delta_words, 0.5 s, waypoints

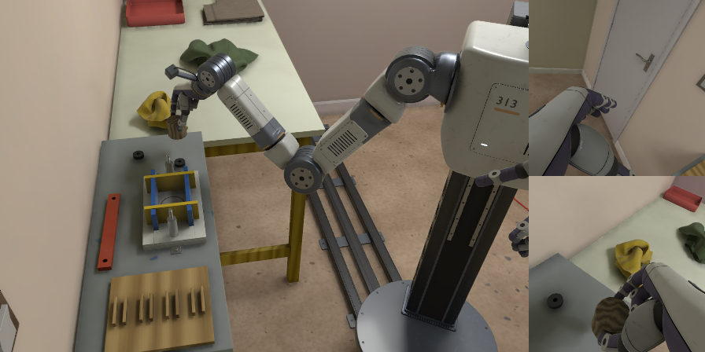R -232 707 1074, -34 93 -16, -43 0 90, 30, tips 15 15 124, 14 75 125, 6 44 64, -10 41 57, -22 41 52. L 332 453 475, -83 56 -4, -3 3 100, 96, tips 15 12 123, 21 -106 124, 4 -106 125, -13 -107 122, -28 -104 102. Base. Camera 811, 1 64 77, 100 -1 0

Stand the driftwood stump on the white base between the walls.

R right 7 up 53 near 111 tipaway 0 close 14t501520497i503481496m500501499r499502499l500500500 L near 1 B500500500
